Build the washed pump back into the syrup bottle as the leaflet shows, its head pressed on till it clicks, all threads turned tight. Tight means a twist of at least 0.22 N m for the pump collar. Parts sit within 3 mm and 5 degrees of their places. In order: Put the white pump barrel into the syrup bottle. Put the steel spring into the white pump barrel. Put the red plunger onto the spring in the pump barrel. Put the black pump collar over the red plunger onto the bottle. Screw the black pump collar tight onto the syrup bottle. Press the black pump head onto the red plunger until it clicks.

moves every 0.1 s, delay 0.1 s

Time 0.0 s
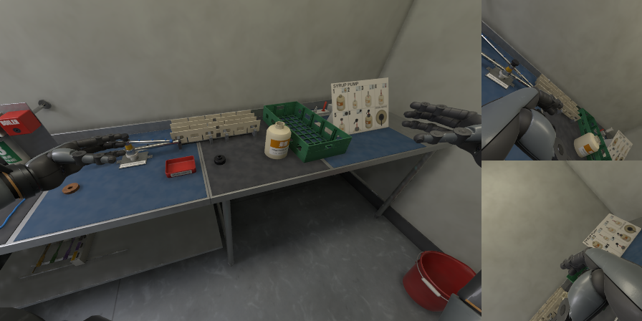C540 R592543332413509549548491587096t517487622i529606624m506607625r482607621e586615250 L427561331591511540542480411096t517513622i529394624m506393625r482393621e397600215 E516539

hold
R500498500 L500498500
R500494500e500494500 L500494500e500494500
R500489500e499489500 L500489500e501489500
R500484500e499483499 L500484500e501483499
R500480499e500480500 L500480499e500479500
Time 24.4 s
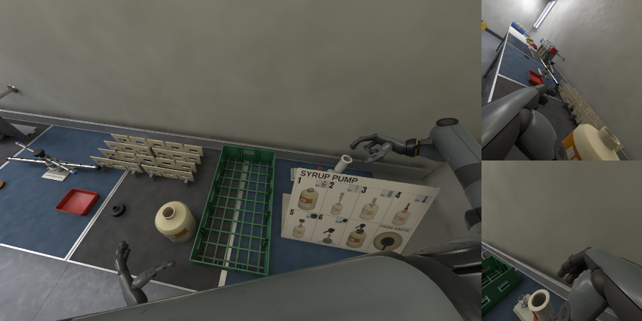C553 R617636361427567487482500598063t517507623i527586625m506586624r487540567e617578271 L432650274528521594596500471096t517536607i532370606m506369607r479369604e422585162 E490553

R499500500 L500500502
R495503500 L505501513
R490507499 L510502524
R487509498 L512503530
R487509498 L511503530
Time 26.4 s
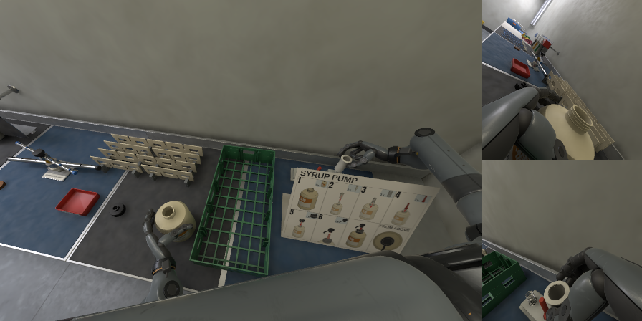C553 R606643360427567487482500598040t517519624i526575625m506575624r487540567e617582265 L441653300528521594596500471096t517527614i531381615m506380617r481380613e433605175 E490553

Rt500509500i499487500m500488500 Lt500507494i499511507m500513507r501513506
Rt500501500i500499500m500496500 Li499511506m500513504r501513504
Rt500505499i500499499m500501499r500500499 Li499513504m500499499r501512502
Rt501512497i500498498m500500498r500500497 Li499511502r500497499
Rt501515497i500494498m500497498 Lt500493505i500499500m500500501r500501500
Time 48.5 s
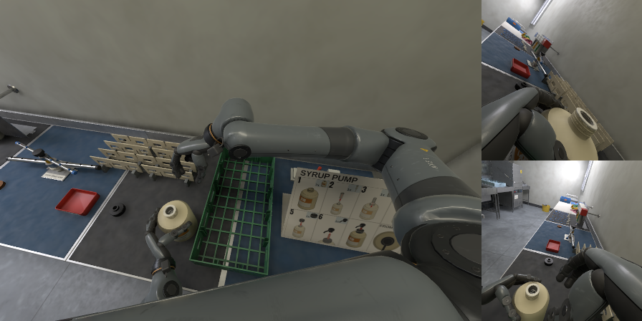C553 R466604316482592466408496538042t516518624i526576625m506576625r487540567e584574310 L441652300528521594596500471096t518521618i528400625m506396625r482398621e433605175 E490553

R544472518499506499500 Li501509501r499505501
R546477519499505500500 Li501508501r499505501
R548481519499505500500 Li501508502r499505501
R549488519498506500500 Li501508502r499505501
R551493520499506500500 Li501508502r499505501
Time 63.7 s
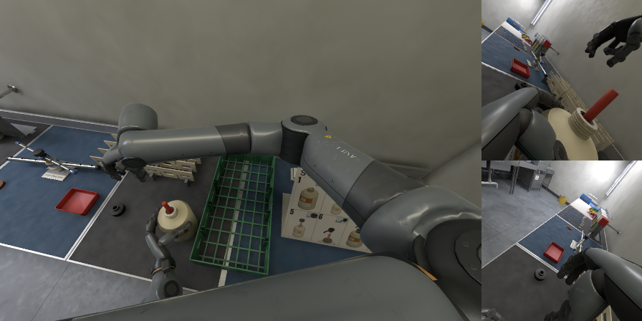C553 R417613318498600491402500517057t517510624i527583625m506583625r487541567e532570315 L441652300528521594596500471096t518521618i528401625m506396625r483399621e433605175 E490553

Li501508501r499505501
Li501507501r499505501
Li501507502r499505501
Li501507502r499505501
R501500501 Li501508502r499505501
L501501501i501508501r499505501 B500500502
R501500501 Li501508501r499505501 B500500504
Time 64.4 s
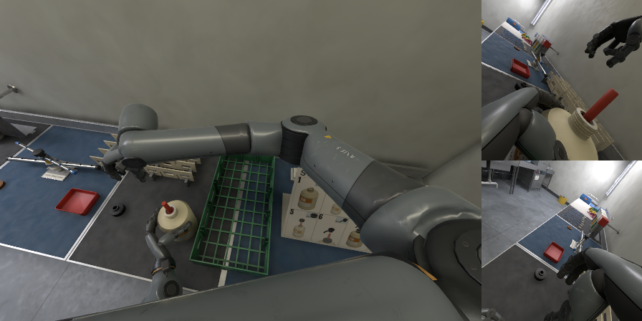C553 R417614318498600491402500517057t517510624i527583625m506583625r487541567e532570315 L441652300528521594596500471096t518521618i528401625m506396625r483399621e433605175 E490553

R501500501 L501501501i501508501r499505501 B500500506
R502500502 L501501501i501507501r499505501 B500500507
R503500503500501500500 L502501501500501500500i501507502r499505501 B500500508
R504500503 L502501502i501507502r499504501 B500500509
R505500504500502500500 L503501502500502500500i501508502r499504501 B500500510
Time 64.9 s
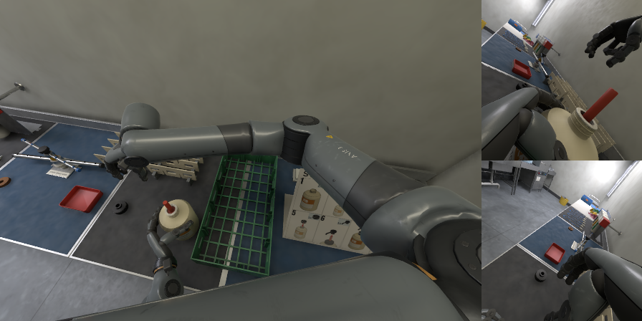C553 R418614319498600491402500518057t517510624i527583625m506583625r487541567e533571315 L442652301529521593596500470096t518521618i528401625m506396625r483399621e433605175 E490553

R505500505 L503501503t496491502i501508501r499504501 B500500512
R506500506500502500500 L504501503500502501500i501508501r499504501 B500500513
R507500506500502499500 L505501504500502501500i501508501r499504501 B500500514
R509500507500502499500 L506502504500503500500i501508502r499503501 B500500514
R509500507500503500500 L506502505500503500500i501508502r499503501 B500500515
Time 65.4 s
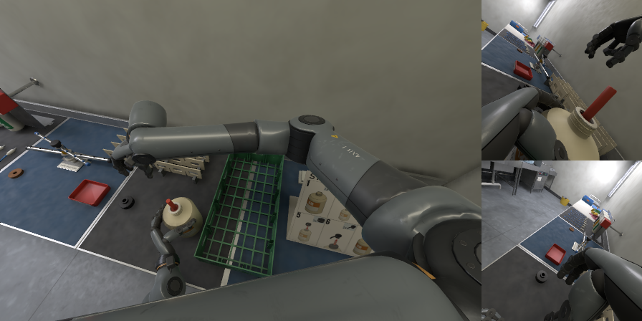C553 R422613322498600492402500522057t517510624i527583625m506583625r487541567e537571316 L445652303532521592595500467096t519521618i528401625m506397625r483399622e433606177 E490553

R510501508500503500500 L507502505500503501500i501508502r499503501 B500500517
R511501508500503500500 L508502505500503501500t495492502i501508501r499503500 B500500518
R511500508500503500500 L508502506499503500500t494492502i501508501r499502500 B500500519
R512500509500503500500 L508502506499504500500i501508501r499502500 B500500519
R513500509500504500500 L509502506500504501500i501508502r499503501 B500500520
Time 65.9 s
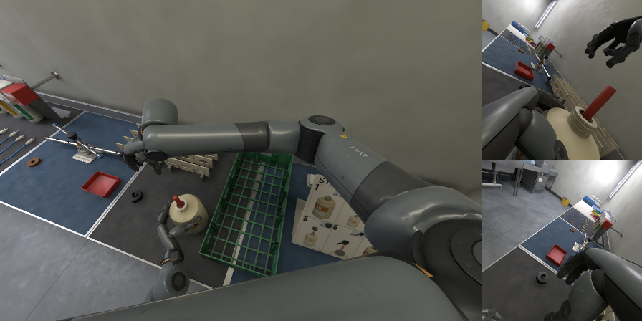C553 R428614327498600492404500527057t517510624i527583625m506583625r487541567e542572317 L450652307537521590593499462096t519521618i528401625m506397625r483399622e432608179 E490553

R514500510500504500500 L510502506500504501500i501508502r499503501 B500500521
R515500510500504500500e515497502 L510502506500504501500i501508502r499503501 B500500522
R516500510500504500500 L511502506500504501500i501508502r499502500 B500500523
R516500510500504499500 L511503507500504501500i501508501m501510500r499502500 B500500524
R517501510499504499500 L512503507500505501500i501508501m501510500r499502500 B500500524
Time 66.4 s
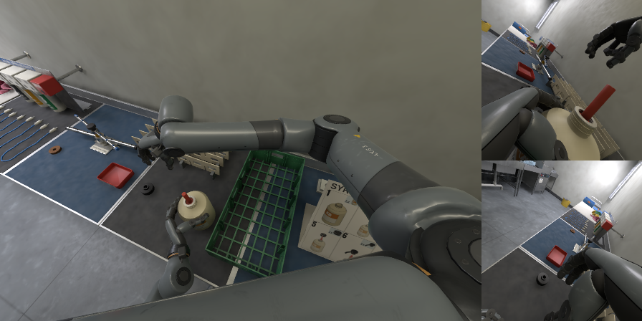C553 R436614332497600492406500534057t517510624i527583625m506583625r487541567e551572317 L456652310544520588590499456096t519521618i528401625m506397625r483399622e432610183 E490553

R518501510499505500500 L513503507500505501500i501508501m501510500r499502500 B500500524
R519501511500505500500 L513503507500505501500i501508502m501510501r500503500 B500500524
R519500510500504500500 L514503506500505501500i501508502m501510501r500503500 B500500525
R519500510500505500500 L514503506500505501500i501508502m501510501 B500500525
R519500509500505499500 L514503506500506501500t493491502i502508501m501510500r500503501 B500500525
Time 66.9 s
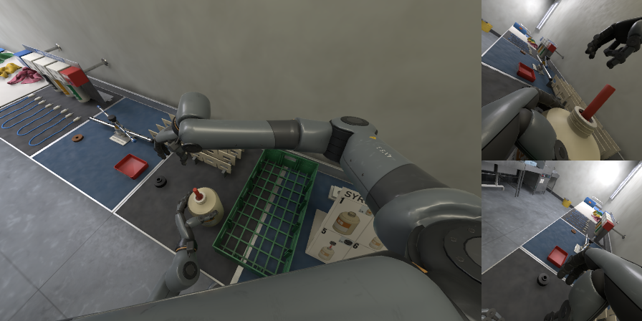C553 R446614337496600492409500542057t517510624i527583625m506583625r487541567e560573317 L465652314551520584585499448096t520521618i528401625m506397625r483400621e431613187 E490553

R520500509500505499500 L514503506500506501500i502508501m501510500 B500500525
R521501509500505500500 L514503505500505501500i502508501m501510500r500503501 B500500525
R521501509500505500500 L515503505500505501500i502508502m501510501 B500500525
R521500508500505500500 L515503505500505501500i502508502m501510501r500502500 B500500525
R521500507500505500500 L515503505500506501500i502508502m501510501 B500500525
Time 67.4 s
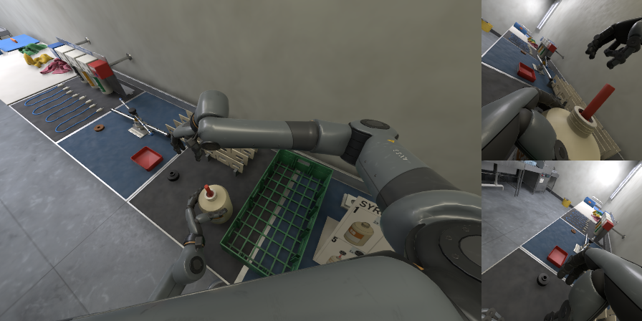C553 R458614342495600493414500551057t517510624i527583625m506583625r487541567e570573315 L474652317559520579580499440096t520521618i528401625m506397625r483400622e431615192 E490553

R521500508500505500500 L515503505500506501500t492491502i502508501m501510500 B500500525
R520501507500504499500 L515503504500505502500i502508501m501510500r500503501 B500500525
R520501506500504499500e517496495 L515503504500505502500i502508501m501510500 B500500524
R521500506499505500500e519495494 L515503504500505501500i502508502m501510500 B500500523
R521500506499505500500 L514503504500505501500i502508502m501510500r500502500 B500500522
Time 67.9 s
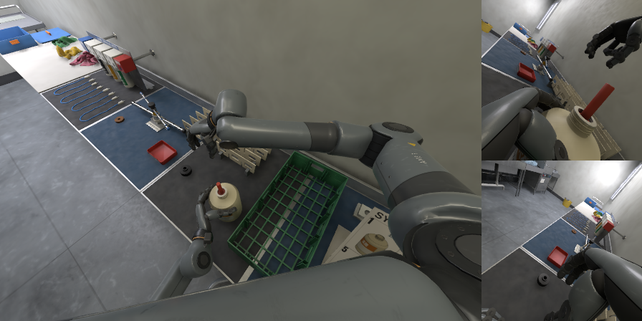C553 R469614346495600493418500558057t517510624i527583625m506583625r487541567e579573312 L483652319566521573574500433096t520521618i528401625m506397625r483400622e431617196 E490553

R521500506500505500500 L514503503500505501500i502508502m501510500 B500500523
R520501505500504500500 L514503502500505501500i502508502m501510501 B500500522
R519501504500504499500 L514503502500505501500i502508502m501510501r500503501 B500500521
R519500503500504499500 L513503502500505501500i502508502m501510501 B500500520
R519500503500504500500 L513503502500505501500i502508501m501510500 B500500520
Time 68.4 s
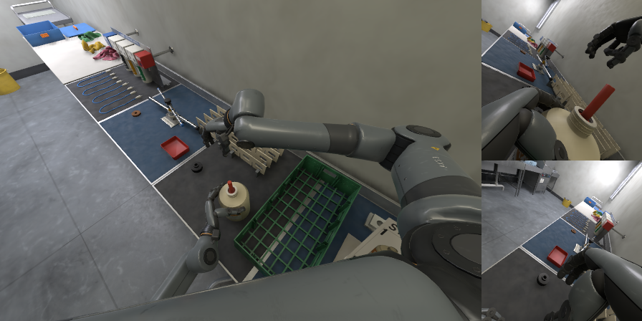C553 R480614348494600494424500565057t517510624i527583625m506583625r487541567e588571308 L492652321572521567568499427096t519521618i528400625m506397625r483400622e432619200 E490553

R518500503500504500500 L512503502501504501500i502508501m501510500r500502500 B500500519
R517501503500504500500 L512503501501504501500i502508501m501510500 B500500518
R516500503500504500500 L512503501500504501500i502508502m501510501 B500500516
R516500502499504500500 L511503501500504501500i502508502m501510501r500503501 B500500516
R515501502499503499500 L510503501500504501500i502508502m501510501 B500500515
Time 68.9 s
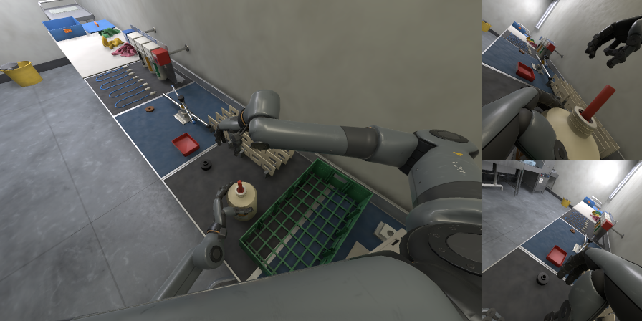C553 R490614349494600494429499570057t517510624i527583625m506583625r487541567e596570304 L500652321576521561563500422096t518521618i528401625m506396625r483399621e432620204 E490553

R513501501500503500500 L509503500500503500500i502508501m501511500 B500500514
R513500501500503500500 L509503500500503500500i501508501m501511500 B500500512
R513500501500503500500 L508503500500503501500i501508501m501511500 B500500510
R511500501500502500500 L508503500500503501500i501508502m501510501 B500500509
R510501501500502500500 L507503500500503500500i501508502m501510501 B500500509
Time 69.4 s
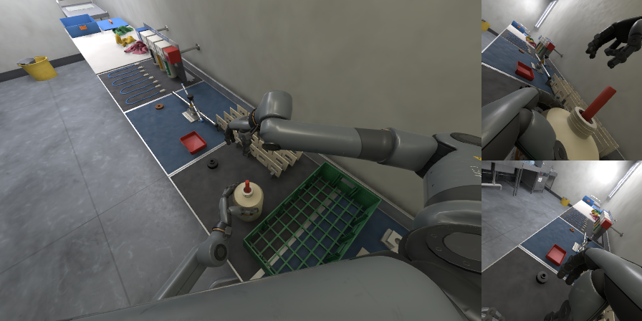C553 R497614350493600494433500574057t517510624i527583625m506583625r487541567e601568300 L505652321579521557559500419096t518521617i528401625m506396625r483399622e433621206 E490553

R508500501500502499500 L506503500t495492503i501508502m501511501 B500500508
R507500501500502499500 L504503500500502500500i501508502m501511501r500503501 B500500506
R506500500500502500500 L504502500i501508501m501511500r500503501 B500500505
R506500500 L503502499500502501500t496491502i501507501m501510500r500503501
R505500500 L503502499i501507501m501510500r500503501 B500500502
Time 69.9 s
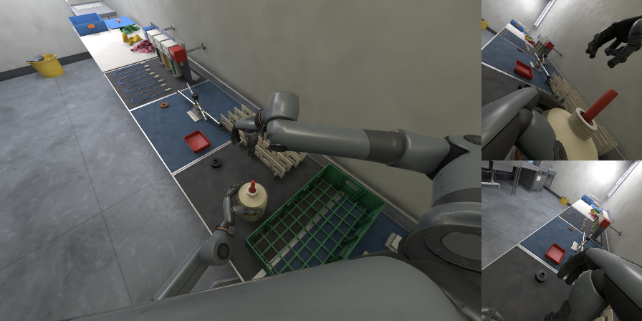C553 R502614350493600495435500576057t517510624i527583625m506583625r487541567e604567298 L509652321581521554556499417096t517521618i528401625m506396625r483398622e433621208 E490553

R504501501500501500500 L502502500501501500500i501507502m501511501r500503501
R502501500 L502502500t497492502i501508502m501511501r499503501
R502500500e501495500 L501502500500501500500i501508502m501511501r499503501
Li501508502m501511501r499503501
Li501509502m501511501r499503501
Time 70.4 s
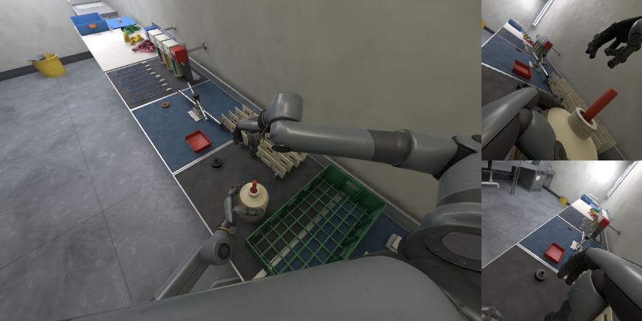C553 R504614350493600495436500577057t517510624i527583625m506583625r487541567e606565297 L510652321582521553554500416096t517520618i528400625m506396625r482397622e433621209 E490553

Li501509502m501511501r499503501
Li501509501r499503500
Li501509501r499503500
Li501509501r499503500
Li501508502r499504501
R497504503t500497500i500503500m500503500 L500500500i501508502r499504501
R487517514501498499500t500493500i501507500m500507500 Lt498492502i501508502r499504501
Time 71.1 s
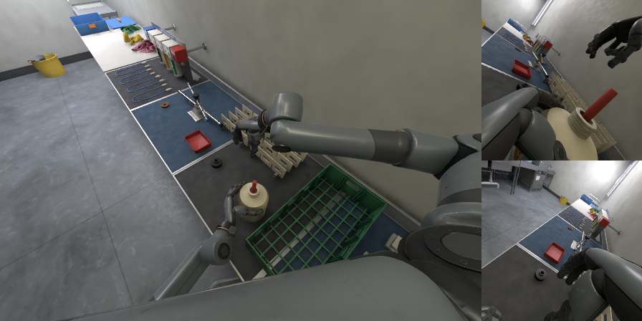C553 R504614350493600495436500577057t517510624i527583625m506583625r487541567e606565297 L510652321582521553554500416096t517520618i528400625m506396625r482397622e433621209 E490553

R475530524501497498500 Li501508502r499504501
R469537529502497498500 Li501508502r499504501
R468538530502496498500 Li501509502r499504501
R469537529502496499500 Li501509502r499504501
R469537530503497499500 Li501509502r499503501
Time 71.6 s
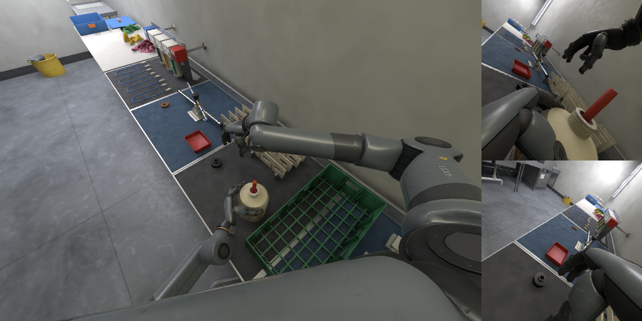C553 R492629361496600496432501574070t517503624i527590625m506590625r487541567e591575305 L510652321582521553554500416096t517520618i528400625m506396625r482398622e433621209 E490553

R469538530503497498500 Li501509502r499503501
R469538530502496498500 Li501509502r499503501
R471539529502497499500 Li501509502r499503501
R473542526502498499500 Li501509502r499503500
R480545520502499500500e453511500 Li501509502r499503500
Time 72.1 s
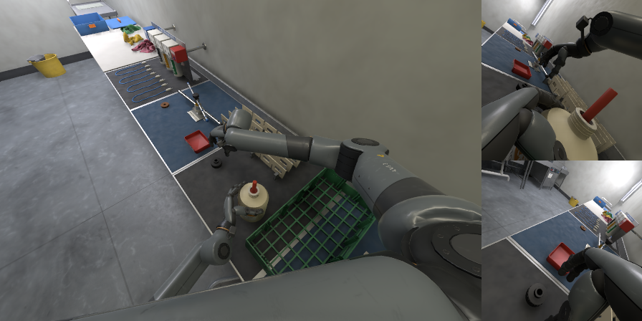C553 R475649377500600498428501569071t517503624i527590625m506590624r487541567e567583311 L510652321582521553554500416096t517520618i528400625m506396625r482398622e433621209 E490553

R487544513e461510496 Li501509502r499503500
R494528507 Li501509502r499504501
R499509502501500500500 Li501509502r499504501
Li501509501r499504501
Li501509501r499503501
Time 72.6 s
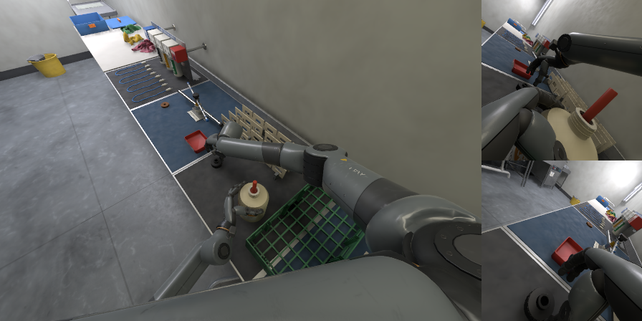C553 R469665383500600500427500569071t517503624i527590625m506590624r487541567e550587310 L510652321582521553554500416096t517520618i528400625m506396625r482398622e433621209 E490553

Li501509502r499503501
Li501508502r499503501
R498509498 Li501508502r499503501
R497522496 Li501509502r499503501
R497531496 Li501509502r499503500
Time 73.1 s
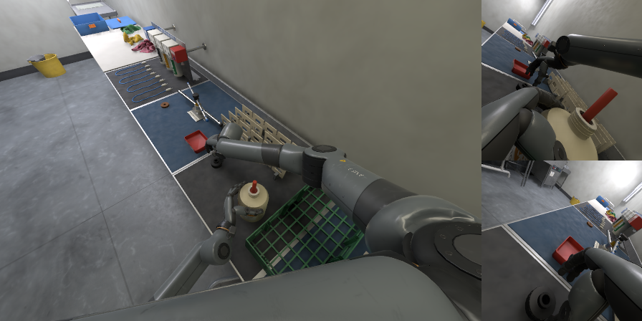C553 R469668383500600500427500569071t517503624i527590625m506590624r487541567e549588310 L510652321582521553554500416096t517520618i528400625m506396625r482398622e432621209 E490553

R498533498 Lt499492503i501509502r499502500
R499524499 Li501509502r499503500
R500511500 Li501509501r499504501
Li501508501r499504501
Li501508501r499504501
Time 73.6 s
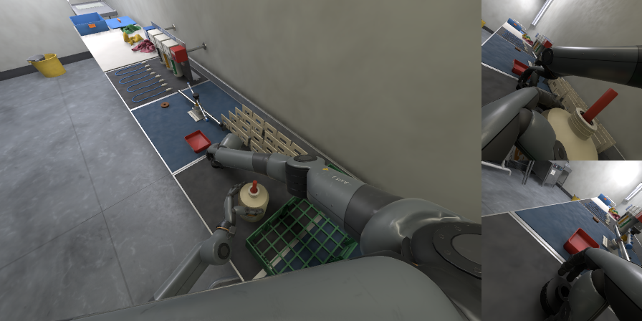C553 R468680382500600500427500569071t517503624i527590625m506590624r487541567e540592306 L510652321582521553554500416096t518520618i528401625m506396625r482398622e433621209 E490553

Lt498492502i501508501r499503501
Li501508502r499503501
Rt500504500i500498500m500497500 Li501508502r499503501
Rt500509500i499492500m500491500 Li501508502r499503501
Rt500512500i499489500m500488500 Li501508501r499503500
Rt500511500i499489500m500488500 Li501508501r499503500
Rt500510500i499489500m500488500 Li501508501r499503500
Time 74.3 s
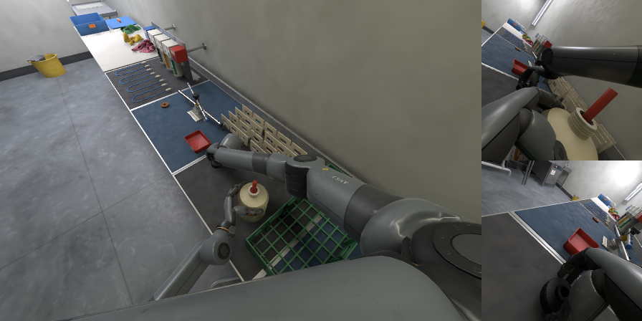C553 R468679382500600500427500569056t517511624i527583625m506582625r487541567e539592306 L510652321582521553554500416096t518520618i528401625m506396625r482398622e432621209 E490553

Rt500499500i500499500m500500499 Li501508502r499504501
Rt500507499i500498499m500498499r500500499 Li501508502r499504501
Rt501516498i500495499m500496498r500500497 Li501508502r499504501
R500498500t501521497i499492499m500492498 Li501508501r499504501
R500491500t501519497i499491499r500500497 Li501508501r499504501
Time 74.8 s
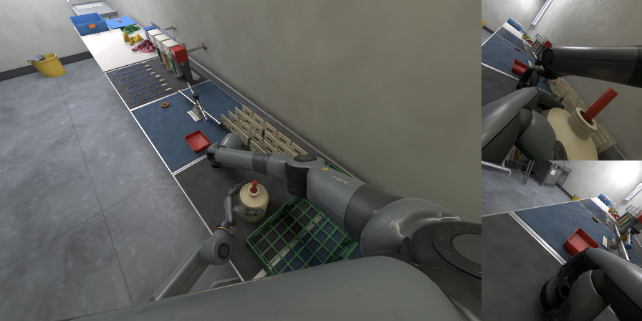C553 R468679382500600500427500569048t517514624i526579625m506578624r487541566e539592306 L510652321582521553554500416096t518520618i528401625m506396625r482398622e432621209 E490553

R500483500t502520497i499488499m500489498r500500497 Li501508501r499504501
R501480500r500500497 Li501508502r499503501
R500482500r500500497 Li501508502r499503501
R500489500i499489498r500500497 Li501508502r499503501
Li501508501r499503501
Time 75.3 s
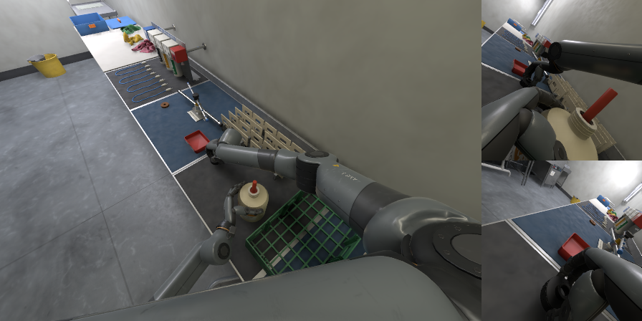C553 R468672382500600500427500569047t517515624i526578625m506577625r487541561e546590308 L510652321582521553554500416096t518520618i528401625m506396625r482398622e432621209 E490553

Rr500501497 Li501508501r499503501
Li501508501r499503500
R500496500500498500500 Li501508502r499503500
R500479499500491500500r500501499 Li501508502r499503500
R502461498500485500500e523476515 Li501508502r499504501
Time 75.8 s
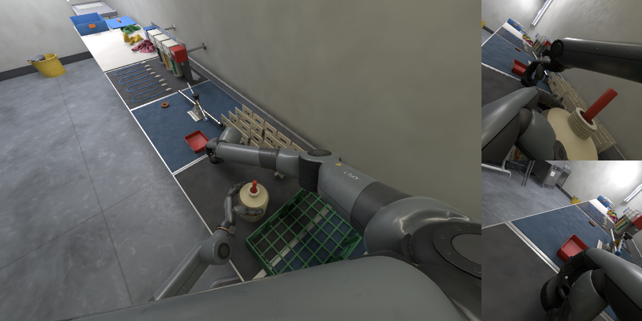C553 R468670382500600500426500568047t517515624i526578625m506577625r487542557e547590309 L510652321582521553554500416096t518520618i528401625m506396625r482398622e432621209 E490553

R504453495500482500500 Li501508501r499504501
R507453491500480500500 Li501508501r499504501
R509454487499480500500 Li501508501r499504501
R510454485499480500500 Li501508502r499504501
R511454484499480500500 Li501508502r499504501
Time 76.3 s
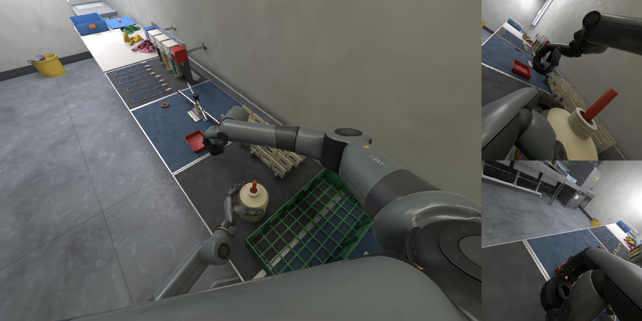C553 R471648379500600501409500541047t517515624i526578625m506577625r486542556e561577315 L510652321582521553554500416096t518520618i528401625m506396625r482398622e432621209 E490553

R512455483499480500500 Li501508502r499504501
R513456482499480500500 Li501508501r499503501
R514458481499480500500e519479501 Li501508501r499503501
R516462477499480500500 Li501508501r499503501
R519465473499481500500 Li501508502r499503501
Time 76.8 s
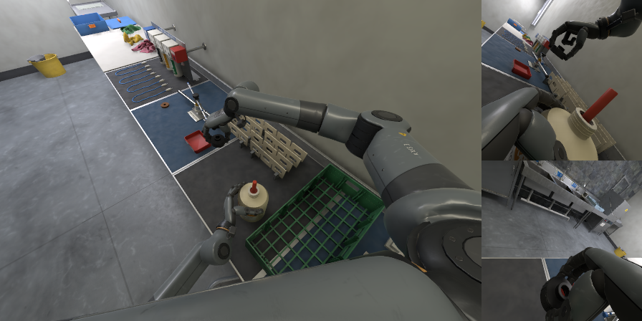C553 R478625369500600501400500506047t517515624i526578625m506577625r486542556e573567317 L510652321582521553554500416096t518520618i528401625m506396625r482398622e432621209 E490553

R523471469499481500500 Li501508502r499503501
R525478466499480500500 Li501508502r499503500
R526485463499480500500 Li501508501r499503500
R528491462499480499500 Li501508501r499503500
R529496461499480499500e524493487 Li501508501r499504501
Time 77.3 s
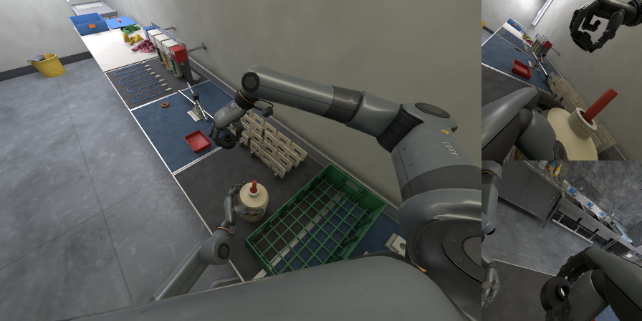C553 R490611353499600501404499471047t517515624i526578625m506577625r486542556e586561313 L510652321582521553554500416096t518520618i528401625m506396625r482398622e432621209 E490553

R528498460499480500500e523494486 Li501508502r499504501
R528500460499480500500e521494486 Li501508502r499504501
R528501460499480499500 Li501508502r499504501
R528500461499481499500 Lt497492502i501508501r499504501
R525500465499483500500 Li501508501r499504501
